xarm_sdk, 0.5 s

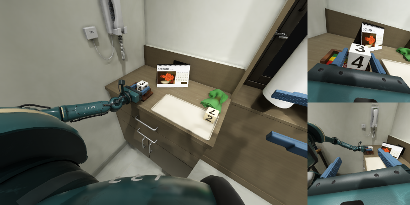R 358 -120 279, 16 98 -7, 97 -14 18, 110. L 582 352 61, 99 -16 -5, -16 -99 0, 64. Base. Head 27 43. Camera 104 38 455, 66 33 -68, 45 -89 0
right.set_servo_cartesian([357.7, -119.9, 279.1, 111.3, -78.9, 149.9])
right.set_gripper_position(850)
left.set_servo_cartesian([581.8, 351.7, 61.3, -176.9, -87.2, -12.5])
left.set_gripper_position(497)
base.move(0.0, 0.0, 0.0)
head.move(26.8, 42.7)

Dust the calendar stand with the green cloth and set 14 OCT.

right.set_servo_cartesian([357.4, -120.0, 279.4, 111.2, -78.9, 150.1])
left.set_servo_cartesian([518.6, 339.8, 92.3, -195.7, -81.6, 6.3])
left.set_gripper_position(590)
head.move(26.7, 42.5)
